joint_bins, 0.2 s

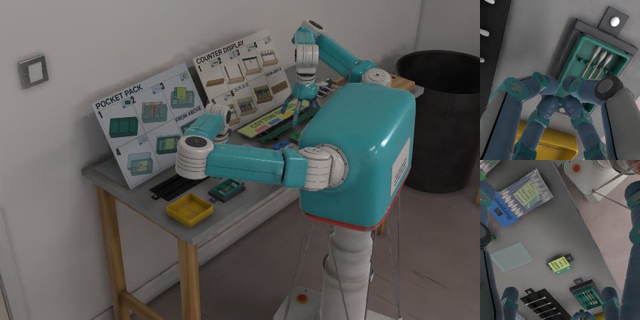R joints 102 46 -52 135 119 -97 26, 241 -110 990, 0 0 -100, 0 100 0, 126, tips 0 -73 123, 72 0 123, 0 72 123, -72 0 123. L joints 92 54 -79 114 -84 82 -48, 415 151 860, 0 -1 -100, -60 -80 1, 11, tips 0 12 123, 12 0 123, 0 -12 123, -12 0 123. Torso joints 328. Base. Camera -425 1617 2000, 39 -75 -54, -89 -46 0

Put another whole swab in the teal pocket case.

128 128 128 128 128 128 128 255 128 128 128 128 128 128 128 128 128 128 128 128 133 118 121 97 131 125 179 16 128 128 128 128 128 128 128 129 128 128 128 128 128 128 128 128
